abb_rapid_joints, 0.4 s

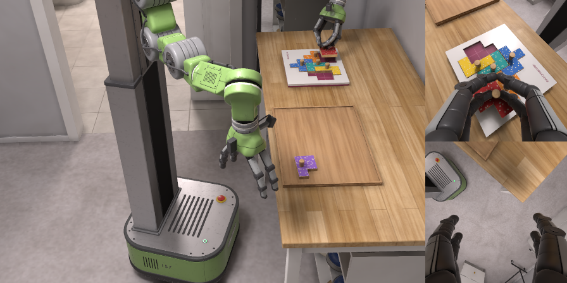R joints 46 3 84 23 55 -139 42, 426 -541 1068, 4 0 -100, 83 -56 3, 126, tips 18 -74 147, 18 74 147, -18 74 147, -18 -74 147. L joints 30 26 49 12 88 -150 19, 514 329 978, -18 -57 -80, -95 30 0, 0, tips 18 8 146, 18 -5 146, -18 -12 147, -18 13 147. Torso joints 804. Base. Camera 637 -1436 1923, -24 74 -63, 96 28 -4
T_ROB_R: MoveAbsJ [45.9,3.4,83.6,23.2,55.4,-139.2,41.9], vmax, fine, tool0;
T_ROB_R: g_MoveTo 126.1;
T_ROB_R: Set_thumb [18.4,-73.8,146.7];
T_ROB_R: Set_index [18.4,73.6,146.7];
T_ROB_R: Set_middle [-18.4,73.6,146.7];
T_ROB_R: Set_ring [-18.4,-73.6,146.7];
T_ROB_L: MoveAbsJ [29.9,26.4,48.7,12.2,87.8,-149.9,18.9], vmax, fine, tool0;
T_ROB_L: g_MoveTo 0.0;
T_ROB_L: Set_thumb [18.4,7.7,146.3];
T_ROB_L: Set_index [18.4,-5.4,146.1];
T_ROB_L: Set_middle [-18.4,-12.2,146.6];
T_ROB_L: Set_ring [-18.4,12.9,146.6];
Set_torso [804.4];
Set_base [0.0,0.0,0.0];

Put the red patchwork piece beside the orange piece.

T_ROB_L: MoveAbsJ [29.9,27.1,43.0,15.7,84.8,-146.5,15.4], vmax, fine, tool0;
T_ROB_L: Set_thumb [18.4,5.7,144.9];
T_ROB_L: Set_index [18.4,-1.7,144.6];
T_ROB_L: Set_middle [-18.4,-5.9,144.3];
T_ROB_L: Set_ring [-18.4,6.3,144.2];
Set_base [0.0,0.1,0.0];
